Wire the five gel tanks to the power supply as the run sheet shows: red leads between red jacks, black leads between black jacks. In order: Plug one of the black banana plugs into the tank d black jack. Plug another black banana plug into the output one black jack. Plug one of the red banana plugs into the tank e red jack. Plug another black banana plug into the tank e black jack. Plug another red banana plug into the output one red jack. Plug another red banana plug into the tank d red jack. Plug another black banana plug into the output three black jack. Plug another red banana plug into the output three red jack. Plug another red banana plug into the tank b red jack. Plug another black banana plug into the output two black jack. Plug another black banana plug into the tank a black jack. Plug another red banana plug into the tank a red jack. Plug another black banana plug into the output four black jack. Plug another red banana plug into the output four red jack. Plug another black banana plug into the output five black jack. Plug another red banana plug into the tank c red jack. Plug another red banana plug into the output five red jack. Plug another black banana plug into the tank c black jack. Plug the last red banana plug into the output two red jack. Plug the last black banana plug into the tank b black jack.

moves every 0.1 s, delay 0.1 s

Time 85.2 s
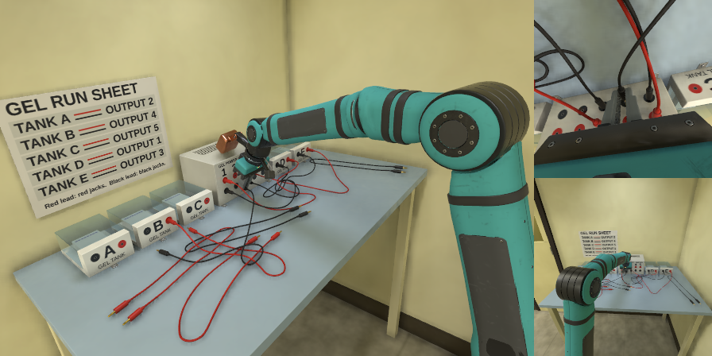C524 R469618500463587531436500423011

R488498508
R490498507
R492498505
hold
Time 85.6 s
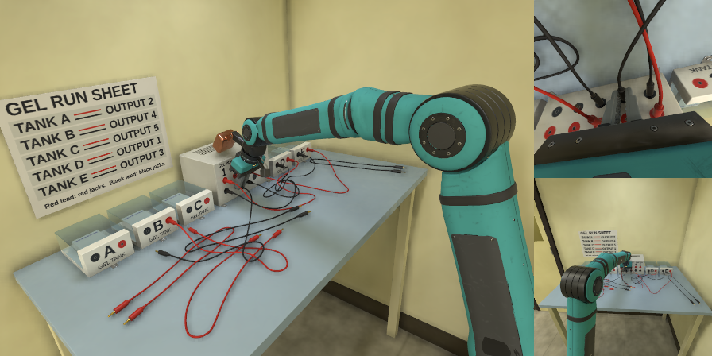C524 R467618502464588530436500423011

hold
R498498500
R501499498
R501499497
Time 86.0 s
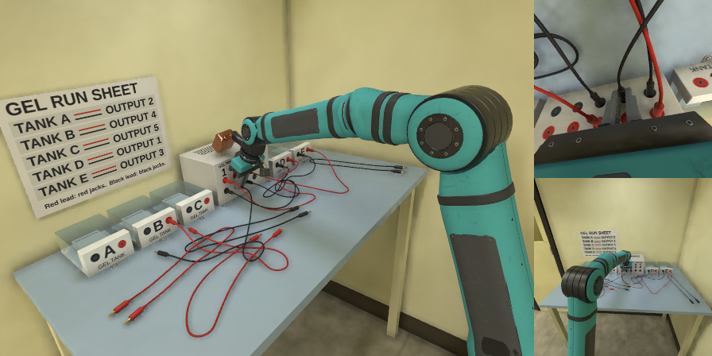C524 R467618502464588530436500423011

hold
R501498497
hold
hold
R501498497500499500515
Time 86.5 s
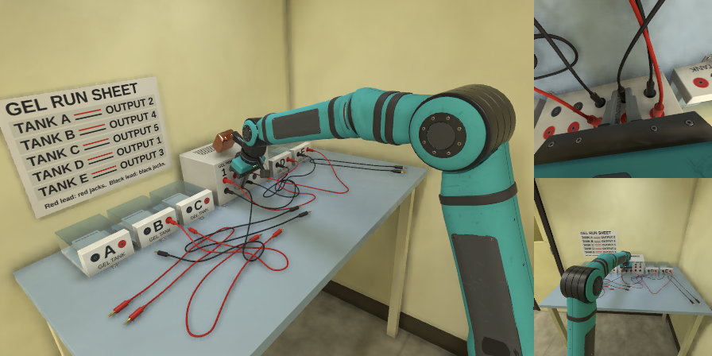C524 R467618501462587532436500423011

hold
hold
hold
R501495499
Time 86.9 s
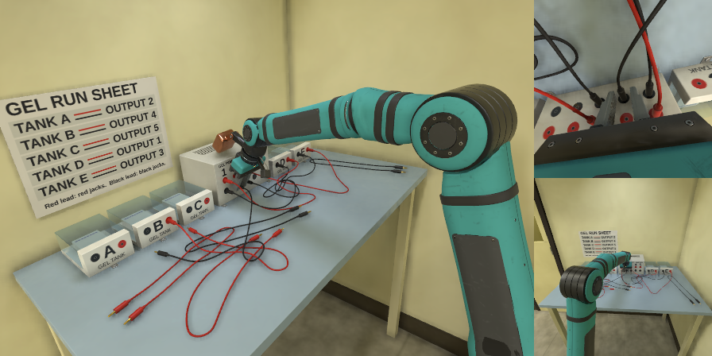C524 R467618501462587531436500423026

R505486496
R507473489
R507457475
R501451460500499500500
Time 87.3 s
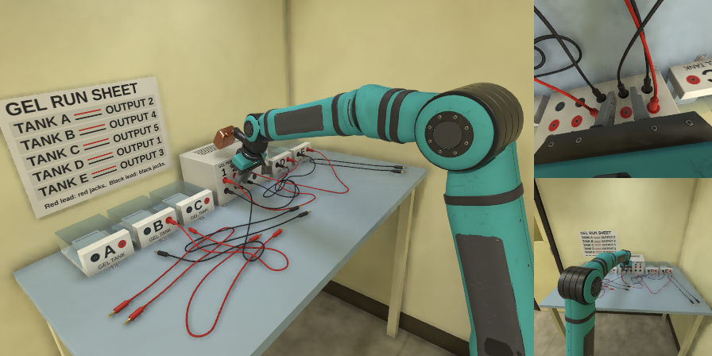C524 R469611498462587531436500423026

R489456444500497500500
R477468433500496500500
R467481427500496500500
R462489426500496500500
